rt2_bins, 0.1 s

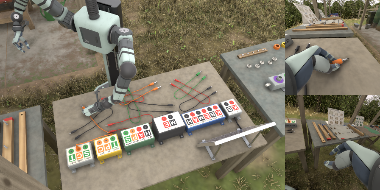R 351 -370 253, 6 54 -84, 99 -11 0, 14, tips 12 21 105, 13 58 105, 5 36 63, -9 34 56. L 464 107 11, -24 -67 -71, -94 35 -1, 3, tips 13 -28 104, 13 -51 106, 6 -37 57, -9 -34 51. Base. Camera 993 780 1238, -53 -25 -81, -43 90 0

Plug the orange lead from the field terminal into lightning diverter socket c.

0 128 128 128 128 128 128 211 128 128 128 128 128 128 128 128 128 128 128 128 128 128 130 128 128 128 255 128 130 129 128 126 129 128 128 128 128 128 127 128 128 128
